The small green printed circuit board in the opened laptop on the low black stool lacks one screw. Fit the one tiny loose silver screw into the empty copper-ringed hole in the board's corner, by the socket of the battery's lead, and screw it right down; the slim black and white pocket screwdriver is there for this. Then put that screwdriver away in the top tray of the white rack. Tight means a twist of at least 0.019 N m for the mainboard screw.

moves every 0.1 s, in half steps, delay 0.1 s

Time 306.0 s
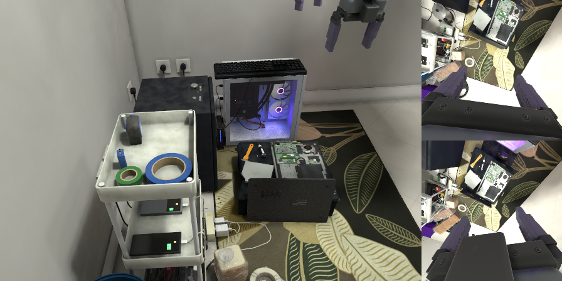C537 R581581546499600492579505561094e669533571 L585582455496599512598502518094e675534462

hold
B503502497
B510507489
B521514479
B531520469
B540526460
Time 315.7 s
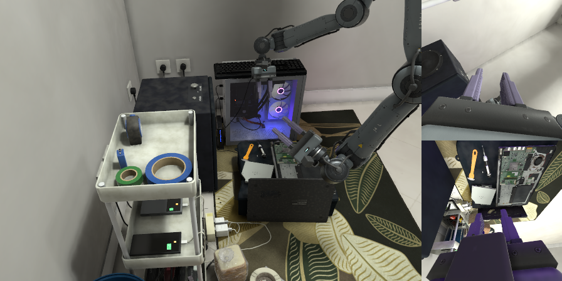C537 R550677554505591460599500512036e621587545 L546642457431460560562424521037e616588419

hold
hold
hold
hold
R502504499 L500502500
R500512500e500510500 L500510500e498510501
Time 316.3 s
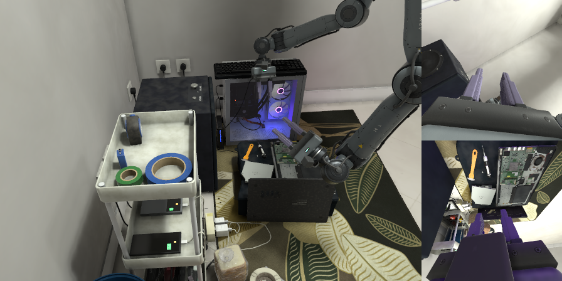C537 R550677554505591460599500512036e620587545 L546642458431460560562424521037e616588420

R498520501e502522499 L500522500e500522500
R500530500e502534499 L500530500e501532497
R502540499e502540499 L500538500e500538500
R502548499e499542503 L502548499e496544506
R500552500e498542505 L500552500e492546512
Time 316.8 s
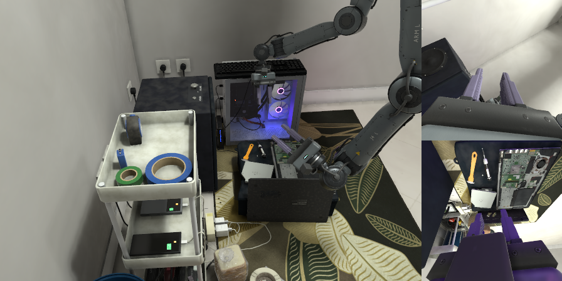C537 R550685554505591460599500512036e620594545 L546650458431460560562424521037e616594420

R498548501e498542505 L498550501e493544510
R498542501e501542502 L498544501e499542503
R500540500e502542499 L500540500e502542499
R502542499e501542497 L502542499e502542499
R501544497e500542500 L502542499e500542500
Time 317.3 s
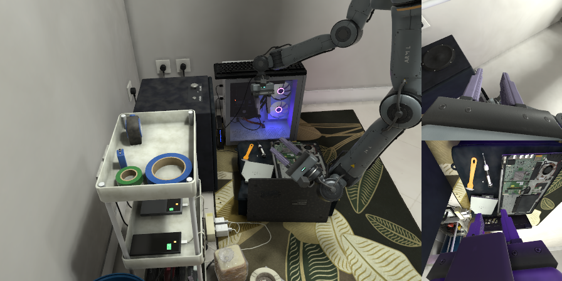C537 R550699555505591460599500512036e620607546 L546664458431460560562424521037e615609422

R500544500e500542500 L500542500e498542501
R499540503e502542499 L498540501e501540497
R498540501e500542500 L498542501e499540498
R499542498e500542500 L500542500e498542501
R500542500e500542500 L500542500e499542503
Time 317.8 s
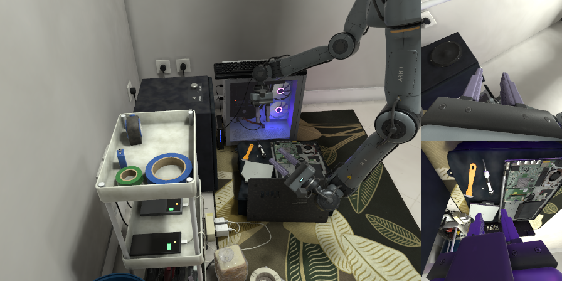C537 R550711555505591460599500512036e620619546 L546676458431460560562424521037e615620422

R500542500e502542499 L500542500e500542500
R500540500e502542499 L500542500e501542497
R500542500e502542499 L500542500e502542499
R500542500e500542500 L500542500e500542500
R500542500e500542500 L500542500e500542500
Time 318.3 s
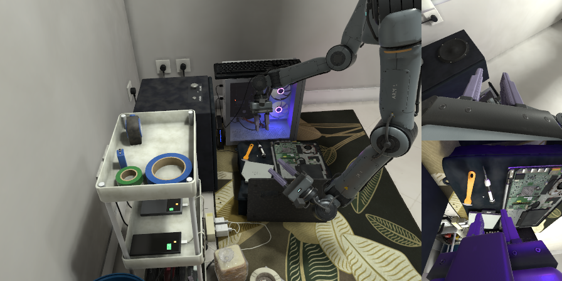C537 R550722555505591460599500512036e620631546 L546688458431460560562424521037e615632422

R500540500e502542499 L500540500e501540497
R500540500e502542499 L500540500e501540497
R500536500e503542497 L500536500e504540494
R500528500e504540494 L500528500e508536488
R500516500e504526494 L502516499e507522490
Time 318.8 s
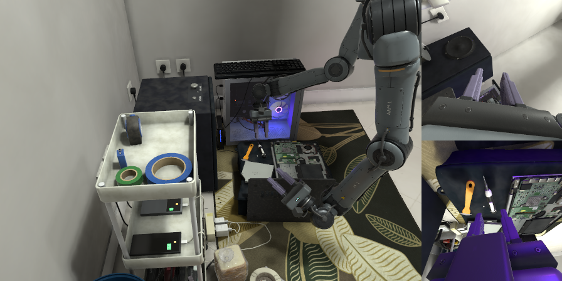C537 R550732555505591460599500512036e620642545 L545698458431460560562424521037e615643420

R502508499 L502508499
hold
hold
L498500501
R498500501
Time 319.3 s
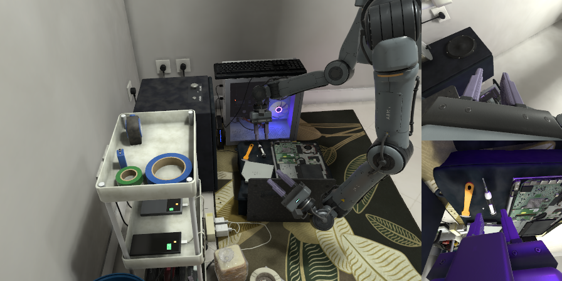C537 R550733555505591460599500512036e621643545 L545698458431460560562424521037e616644420

R499504498500500500491
R497520497
R495536498500498500500
R496542500500496500500
R496540500
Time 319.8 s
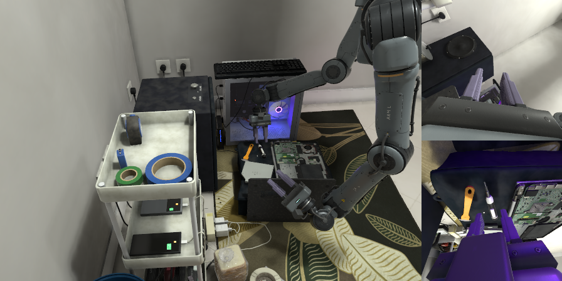C537 R550738554506591459599500513030e619643548 L546698457431460560562424521037e616644420

R498534501
R500530500
R502526499
R500520500
hold
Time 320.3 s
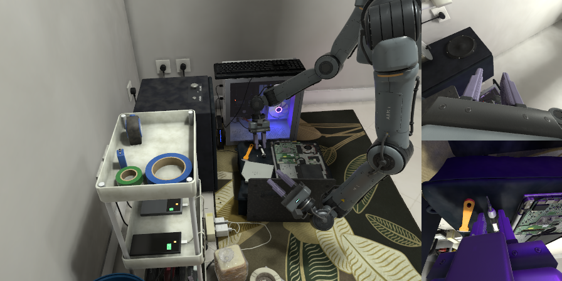C537 R550747554506591459599500514027e613641554 L546698457431460560562424521037e616644420

R500502500
R499500498
R501500497500500500473
hold
R500502500
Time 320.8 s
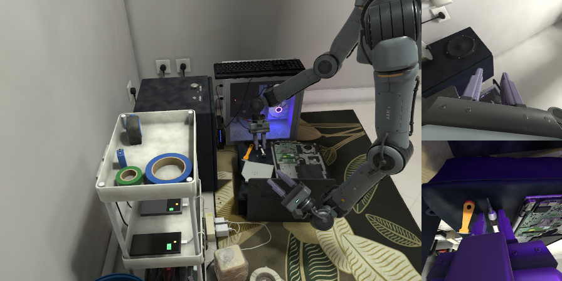C537 R549748554506591460599500514027e612640555 L546698457431460560562424521037e616644420

hold
hold
hold
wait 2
Re501500511
Re497498523
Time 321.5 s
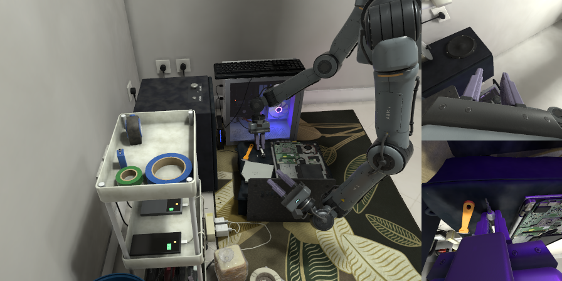C537 R549748554506591459599500514015e612640555 L546698457431460560562424521037e616644420

Re493494532
Re488490536
Re484488538
Re481486535
R500500500e477482531
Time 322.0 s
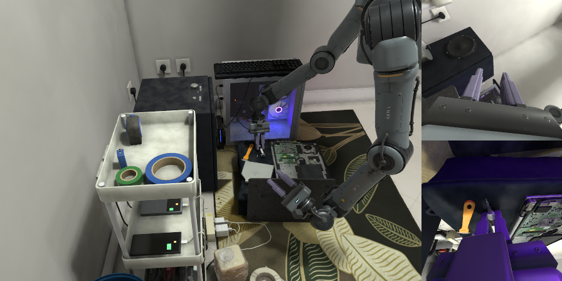C537 R549748554506591460599500514015e609638563 L545698458431460560562424521037e616644420

R500498500e479482527
R500480500e508500516
R502456499e538518507 L500500500500498500500
R502434486499496503500
R500422471499490507500
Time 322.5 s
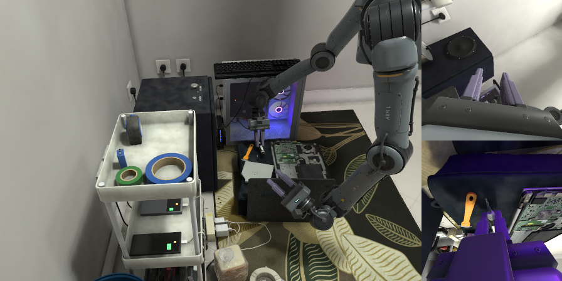C537 R549741554505592460599500514015e610638568 L545698458430460559562424521037e616644420

R489424441498482514500
R478432413498476521500 L499500498501498502500
R472440396498472525500
R471442390497468528500
R474444391498468529500
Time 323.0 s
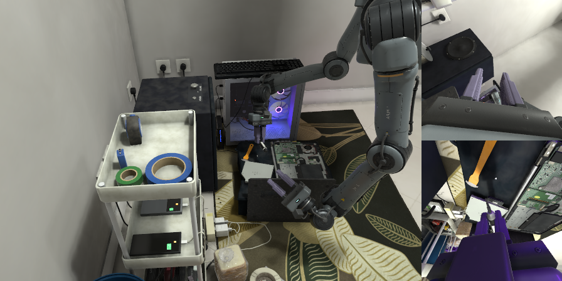C537 R543720530496591460591520537015e622644557 L545698457430459558562425521037e616644421

R475444393498470529500
R473444394500470529500
R472444392502470528500
R472444392504470527500
R472444392504470529500e484494490
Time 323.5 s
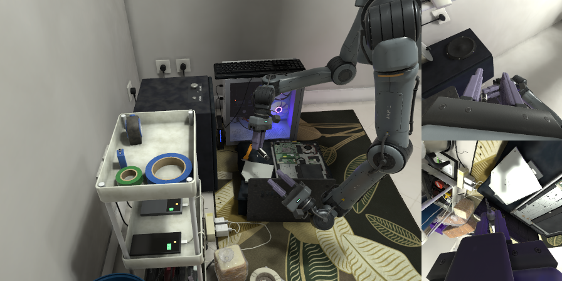C537 R536705501484589458568541561015e624644549 L546698458430459558562425521037e616644421

R474446395504472529500e478492495
R476450405504474527500
R480456419504478522500
R484464432504480518500
R487472447502484514500
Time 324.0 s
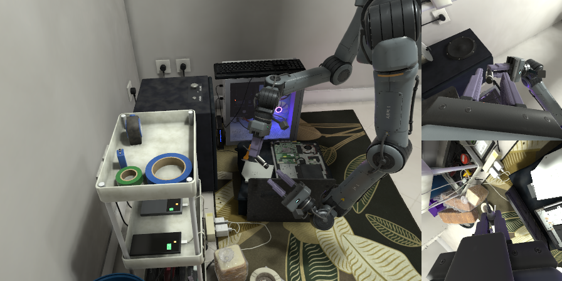C537 R530692476473586457541550576015e617642546 L546698458430459558562425521037e616644421

R491480462501490511500
R496488482
R500496496
hold
hold
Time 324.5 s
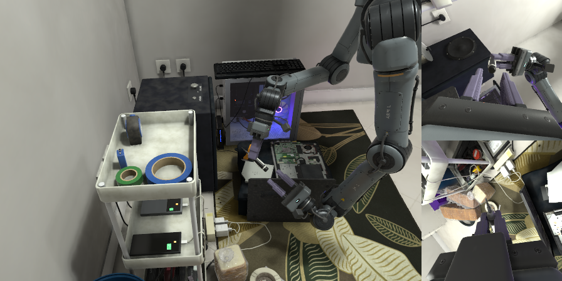C537 R529690471471585456535552578015e615641545 L546698458430459558562425521037e616644421

L482492513
L464482523498500501500
L459476530
L461478529
L465480529
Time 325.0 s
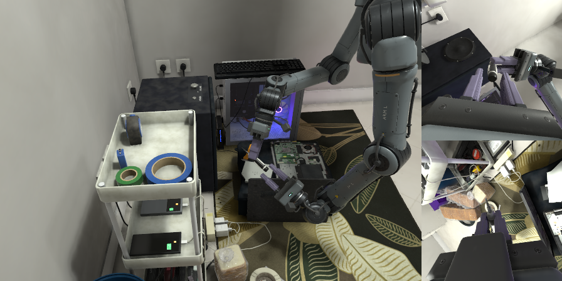C537 R529690471471585456535552578015e615641545 L538694464430459559562425522037e612644418

L470482527499500498500
L475484522
L481488515
hold
hold
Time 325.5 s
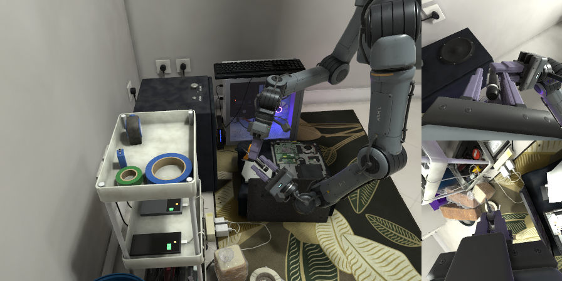C537 R529690471471585456535552578015e615641545 L532690469430460559562425522037e607643414

L501500502
R500500500 L501500502500500500463
hold
L497500499
hold
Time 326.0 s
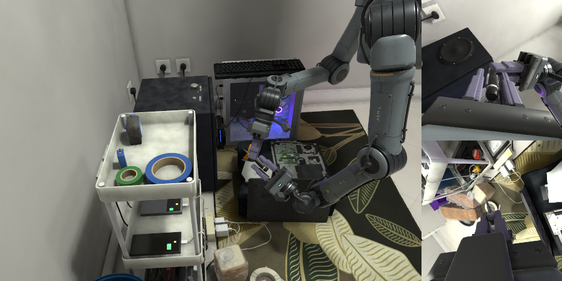C537 R529690471471585456535552578015e615641545 L532690469430460559562425522026e607644414

hold
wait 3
R500500500500498500518
hold
hold
hold
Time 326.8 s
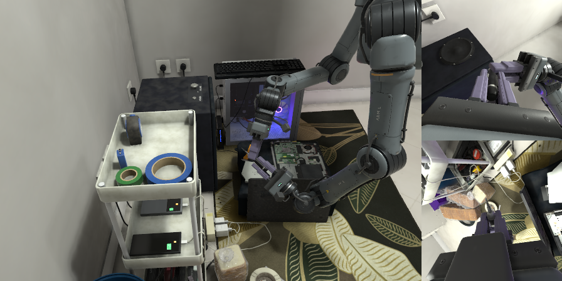C537 R528690471471585456535552578015e614641545 L532690469430460559562425522020e607644415

hold
hold
R504490505
R508472514
R515472533504494500500
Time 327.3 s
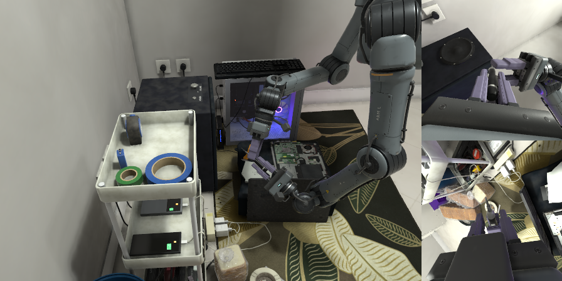C537 R529688472471585456535552578033e616642545 L531690469430460559562425522020e607644414

R522488558512482501500
R522518578520470504500 L509498491506508493500
R519552590525458506500 L521496473516522477500
R518574593529450506500 L535494451525536462500
R517582589531448506500 L546490433531546453500
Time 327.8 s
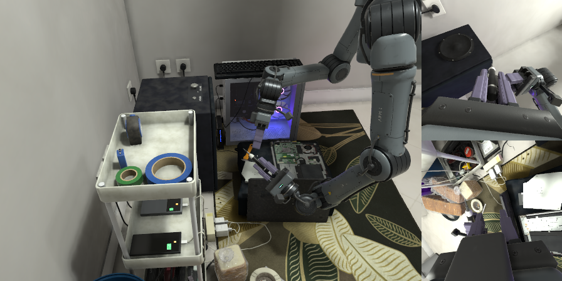C537 R535692491479591464510539592033e616642555 L534690465432463563554416509020e609639403

R517582589528450505500 L553488423535552447500
R516580592528450503500 L553488425535552442500
R516580598527448501480 L553488429533550438500
R516578598523446498500 L553488429529548434500
R517578595522446496500 L553488427524548432500
